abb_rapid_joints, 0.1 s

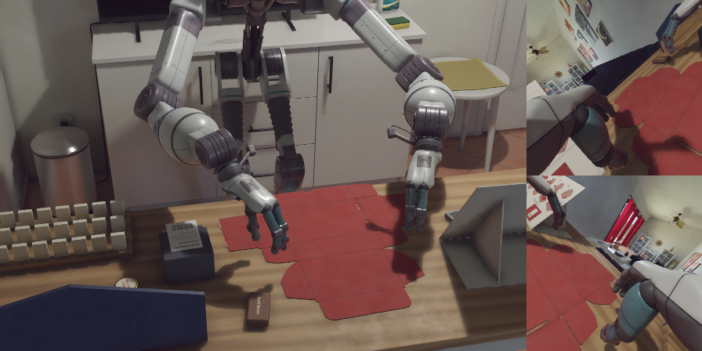R joints 85 23 -36 65 52 -53 -10, 1021 -160 859, 23 13 -96, 85 45 26, 75, tips 22 11 154, 30 106 155, 6 106 154. L joints 85 31 -42 71 52 -51 0, 1002 218 858, 24 -9 -97, -89 37 -26, 75, tips 22 -10 154, 30 -106 155, 6 -106 154. Torso joints 391. Base. Camera 2344 -413 1902, -83 15 -54, 18 98 0
T_ROB_R: MoveAbsJ [85.4,23.1,-36.0,64.6,52.1,-52.9,-10.2], vmax, fine, tool0;
T_ROB_R: g_MoveTo 74.9;
T_ROB_R: Set_thumb [21.6,10.6,153.6];
T_ROB_R: Set_index [29.7,105.9,154.9];
T_ROB_R: Set_middle [6.0,105.9,154.5];
T_ROB_L: MoveAbsJ [85.1,31.3,-42.0,70.8,52.0,-50.7,-0.2], vmax, fine, tool0;
T_ROB_L: g_MoveTo 74.8;
T_ROB_L: Set_thumb [21.5,-10.5,153.6];
T_ROB_L: Set_index [29.7,-105.7,154.9];
T_ROB_L: Set_middle [6.0,-105.7,154.5];
Set_torso [390.5];
Set_base [0.0,0.0,0.0];

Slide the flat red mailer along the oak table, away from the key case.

T_ROB_R: MoveAbsJ [85.3,23.1,-36.0,64.5,52.1,-52.7,-10.4], vmax, fine, tool0;
T_ROB_R: g_MoveTo 74.7;
T_ROB_R: Set_thumb [21.8,10.6,153.6];
T_ROB_R: Set_index [29.7,105.6,154.9];
T_ROB_R: Set_middle [6.0,105.7,154.5];
T_ROB_L: MoveAbsJ [84.9,31.3,-41.9,70.8,51.8,-50.4,-0.2], vmax, fine, tool0;
T_ROB_L: g_MoveTo 74.9;
T_ROB_L: Set_thumb [21.5,-10.4,153.5];
T_ROB_L: Set_index [29.7,-105.6,154.9];
T_ROB_L: Set_middle [5.9,-106.2,154.4];
Set_base [0.1,-0.1,0.0];
